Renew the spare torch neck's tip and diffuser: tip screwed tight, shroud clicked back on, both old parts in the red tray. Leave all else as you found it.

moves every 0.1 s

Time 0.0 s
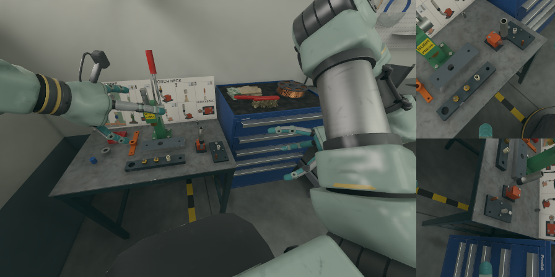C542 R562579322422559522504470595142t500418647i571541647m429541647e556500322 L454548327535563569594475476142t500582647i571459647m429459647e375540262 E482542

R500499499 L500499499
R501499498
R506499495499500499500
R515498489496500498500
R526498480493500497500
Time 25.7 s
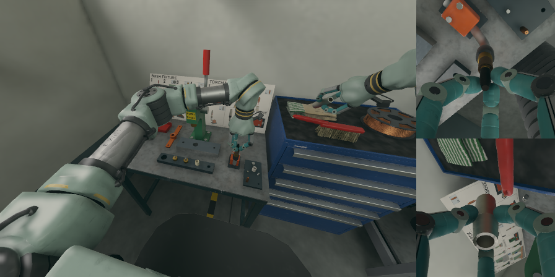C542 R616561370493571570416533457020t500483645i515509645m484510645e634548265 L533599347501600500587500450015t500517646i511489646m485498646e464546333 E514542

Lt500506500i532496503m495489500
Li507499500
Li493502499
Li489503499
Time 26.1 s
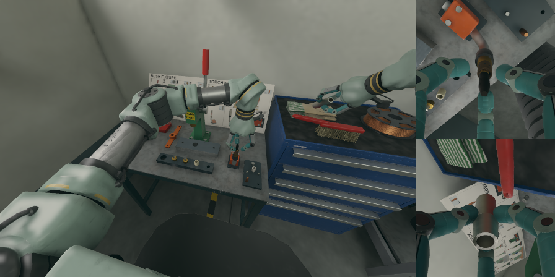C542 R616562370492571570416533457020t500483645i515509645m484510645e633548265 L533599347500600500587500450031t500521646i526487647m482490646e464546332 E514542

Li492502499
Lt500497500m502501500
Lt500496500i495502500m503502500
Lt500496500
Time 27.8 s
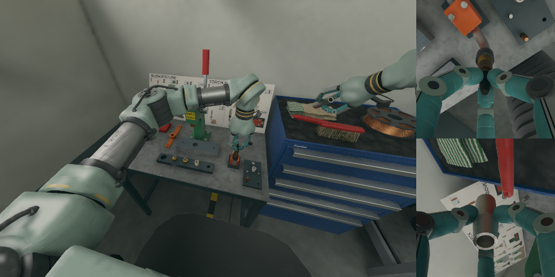C542 R616562370493571570416533457020t500483645i515509645m484510645e633548265 L533599347500600500595500470007t500511646i511494647m490494646e464547333 E514542

L498498498499427500500t500492496i489505494m509505495e505518500
L498498498500426500500t500491495i488506493m510506494
L499498498500426501500t500490494i486507492m512506493
L499498498500426501500e507517498
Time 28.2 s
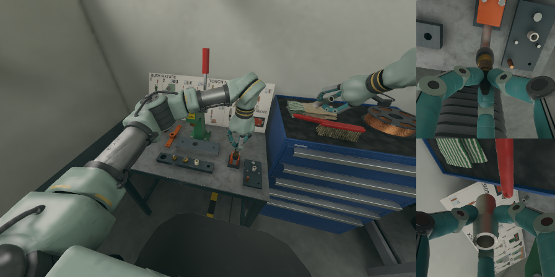C543 R616561370493571570416533457020t500483645i515509645m484510645e633547265 L533598347500600500585500553007t500511646i511495646m490495646e465552332 E514542

L499498498499425500500m512506493
L498498498500427500500t500490495
L498498498500429500500
L499498498500431501500e505508498
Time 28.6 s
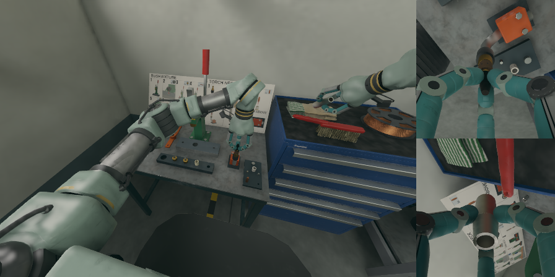C542 R616562370493571570416533457020t500483645i515509645m484510645e634548265 L533599347501600500514500599007t500511646i510495646m490495646e466558332 E514542

L499498498499432500500e504504499
L499498498499433500500e502501499
L499498498499433500500e503499500
L499498498500432501500e503500499
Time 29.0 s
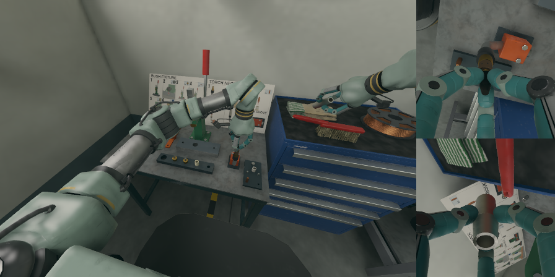C542 R616562370493571570416533457020t500483645i515509645m484510645e634548265 L533599347501600500446500584007t500511646i510495646m490495646e467560332 E514542

L499498498500432501500e503501499
L499498498500432500500e503499500
L499498498500433500500
L499498498500432500500e503500500
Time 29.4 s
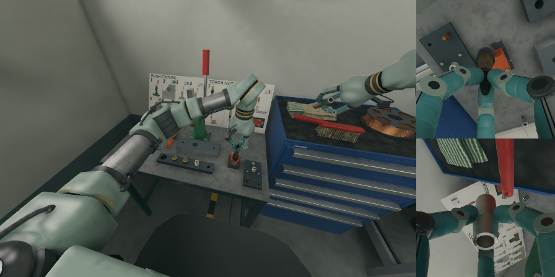C542 R616562370493571570416533457020t500483645i515509645m484510645e634548265 L533599347500600500400500510007t500511646i510495646m490495646e467559332 E514542

L499498498499430500500
L499498498499431500500
L499498499500449500500
L499498499500472500500
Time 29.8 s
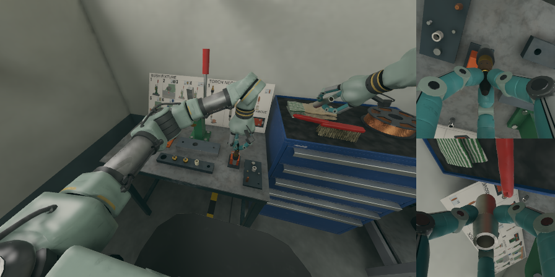C542 R616561370493571570416533457020t500483645i515509645m484510645e634547265 L533598346500600500422500437007t500511646i510495646m490494646e468561331 E514542

hold
Lt500493497i491504496m509504496
hold
Lt500494497i492503496m507503496
Lt500498499i497501499m503502499
Lt500501500i500500499m500500499
Lt500502500i502499500m498499500
